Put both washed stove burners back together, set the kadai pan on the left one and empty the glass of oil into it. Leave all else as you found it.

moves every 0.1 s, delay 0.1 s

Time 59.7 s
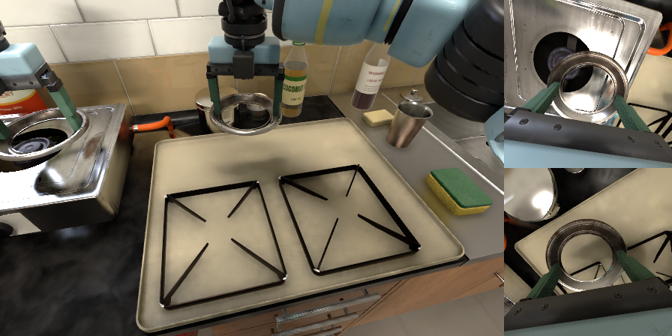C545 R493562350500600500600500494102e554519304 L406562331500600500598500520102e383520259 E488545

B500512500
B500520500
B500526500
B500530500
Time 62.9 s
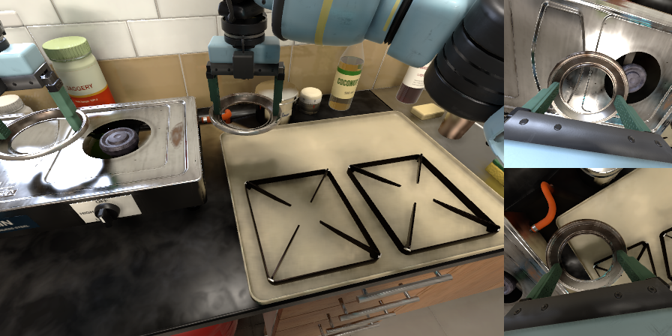C545 R493562350500600500600500495102e554519304 L406562331500600500598500520102e383520259 E488545

B499510500
B500510500
B500511500
B500511500
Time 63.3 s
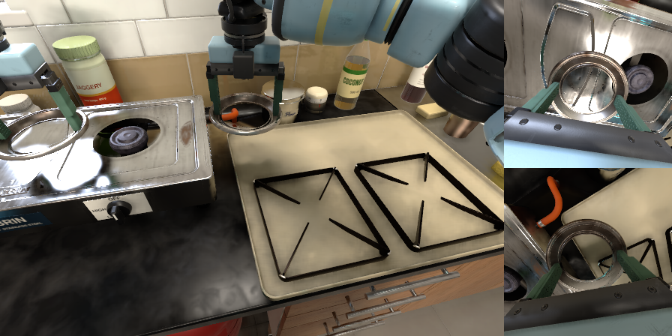C545 R493562350500600500600500495102e554519304 L406562331500600500598500520102e383520259 E488545

B500511500
B500510500
B500510500
B500511501
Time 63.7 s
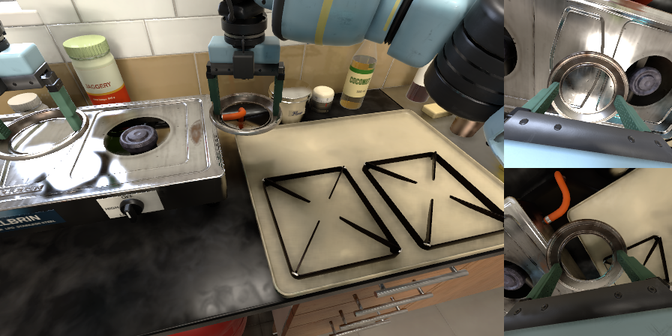C545 R493562350500600500600500495102e554519304 L406562331500600500598500520102e383520259 E488545

R500500500 B500511500
B500511500
B500511500
B500510500
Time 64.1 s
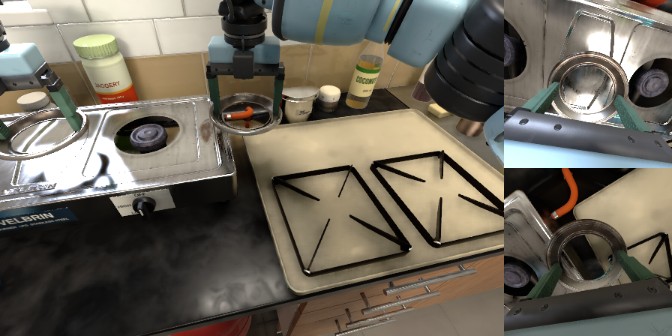C545 R494562350500600500600500495102e554519304 L406562331500600500598500520102e383520259 E488545

B500510500
B500510500
B500509500
B500509500
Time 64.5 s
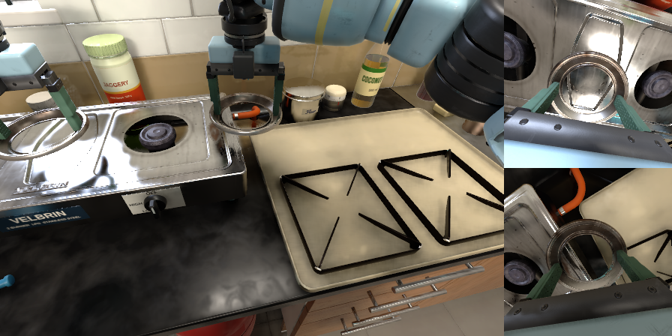C545 R494562350500600500600500495102e554519304 L406562331500600500598500520102e383520259 E488545

B500509500
B500509500
B500508500
B500508500
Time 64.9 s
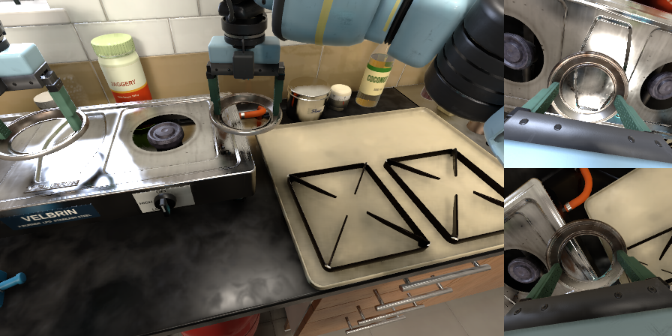C545 R494562350500600500600500495102e554519304 L406562331500600500598500520102e383520259 E488545

B500507500
B500507500
B500507500
B500506500
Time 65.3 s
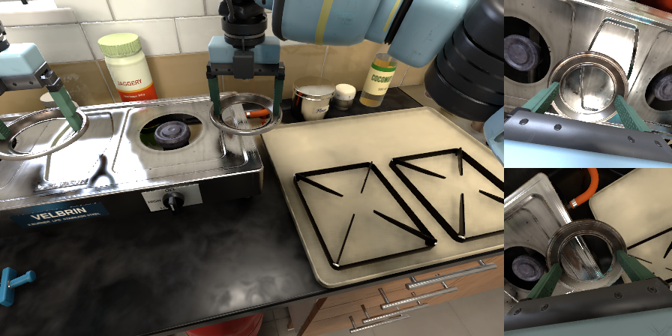C545 R494562350500600500600500494102e554519304 L406562331500600500598500520102e383520259 E488545

B500505500
B500504500
B500504500
B500504500
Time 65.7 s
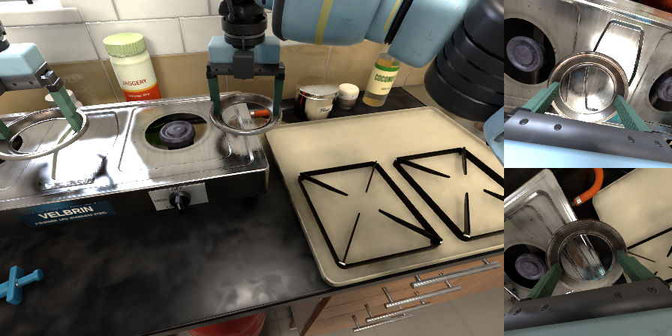C545 R494562350500600500600500494102e554519304 L406562331500600500598500520102e383520259 E488545

B499503500
B499502500
B500502500
hold
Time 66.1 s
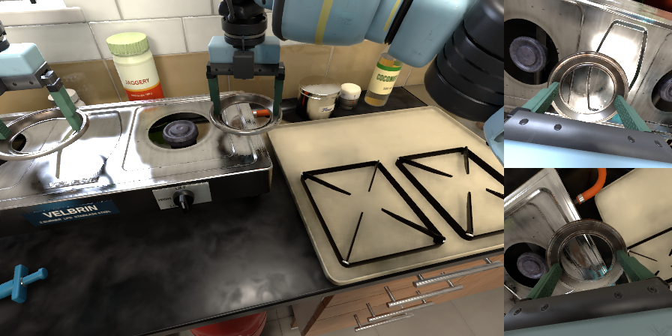C545 R494562350500600500600500494102e554519304 L406562331500600500598500520102e383520259 E488545

hold
B500503500
B500508500
B500515500
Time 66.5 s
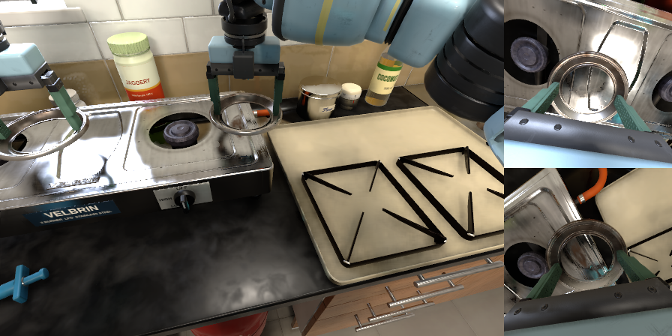C545 R493562350500600500600500495102e554519304 L406562331500600500598500520102e383520258 E488545

B500522500
B500527500
B500530500
B499533500
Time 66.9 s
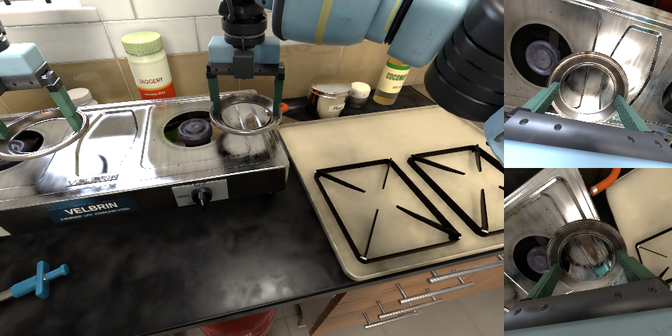C545 R493562350500600500600500495102e554519304 L406562331500600500598500520102e383520259 E488545

B499533500
B500532500
B500530500
B500527500
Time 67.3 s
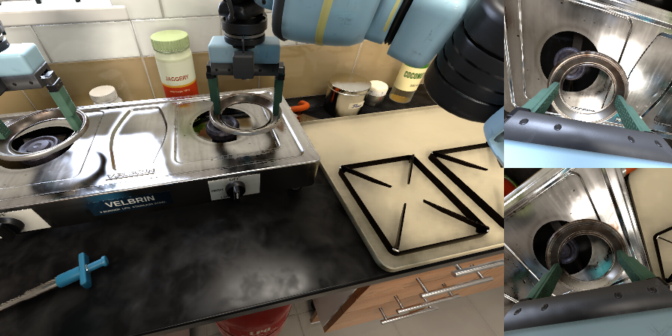C545 R494562350500600500600500495102e555519305 L406562331500600500598500520102e383520259 E488545

B500521500
B500515501
B500509500
hold
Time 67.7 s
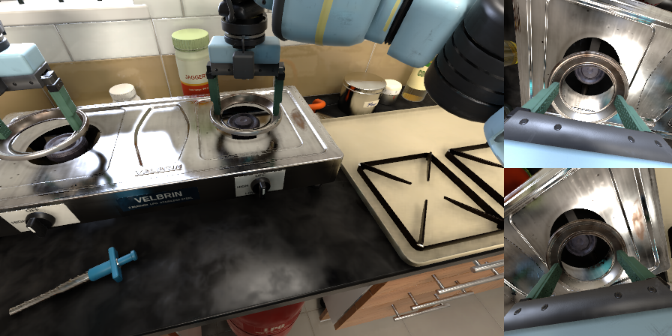C545 R494562350500600500600500494102e555519304 L407562331500600500598500520102e383520259 E488545

hold
hold
hold
hold
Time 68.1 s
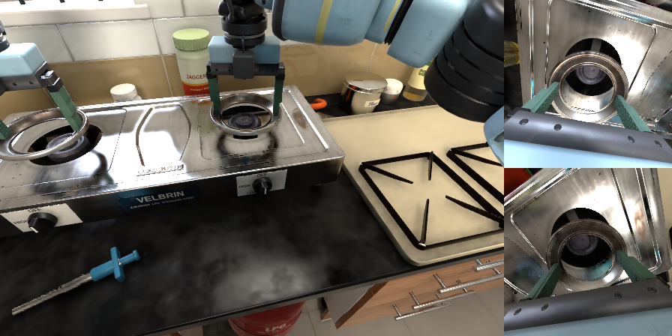C545 R493562350500600500600500494102e554519304 L406562331500600500598500520102e383520259 E488545

hold
hold
hold
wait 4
R498504509 L499507509
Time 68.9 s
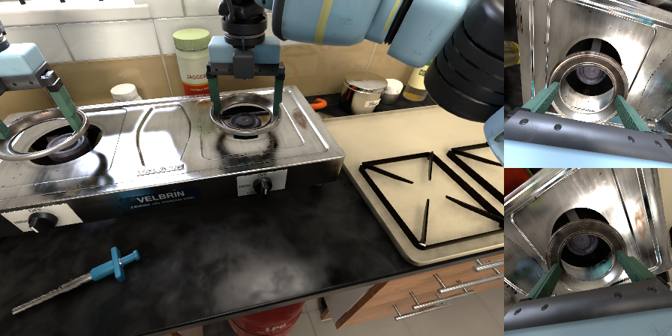C545 R494562350500600500600500495103e554519304 L406562331500600500598500520102e383520259 E488545

R497509518 L497514517
R497513518 L497518519
R497514513 L498517515
R499512506 L499515508
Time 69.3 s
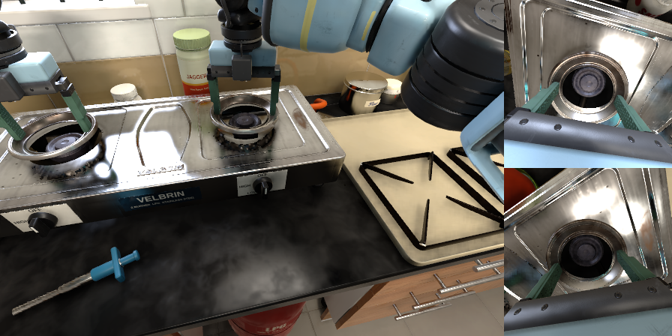C545 R492566356500600500600500494103e549522304 L406568338500600499598500520102e387523262 E488545

R500511501 L499513502
R500509500 L500511500
R500508500 L500509500
R500505500 L500505500
